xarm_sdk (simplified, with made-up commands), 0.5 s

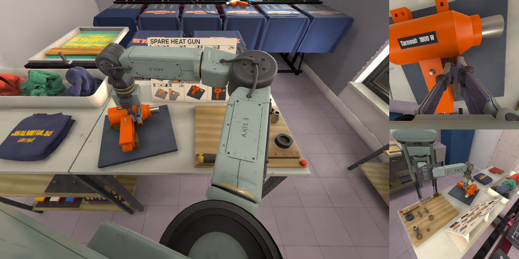R 558 397 92, 7 9 -99, 42 -91 -5, 8. Base. Head 20 50. Camera 228 26 535, 60 22 -77, 34 -94 0
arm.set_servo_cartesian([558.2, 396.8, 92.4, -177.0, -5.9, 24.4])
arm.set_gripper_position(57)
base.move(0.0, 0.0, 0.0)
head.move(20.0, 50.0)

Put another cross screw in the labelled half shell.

arm.set_servo_cartesian([558.4, 396.7, 98.4, -177.0, -5.9, 24.4])
arm.set_gripper_position(91)
base.move(-0.1, -0.1, 0.0)
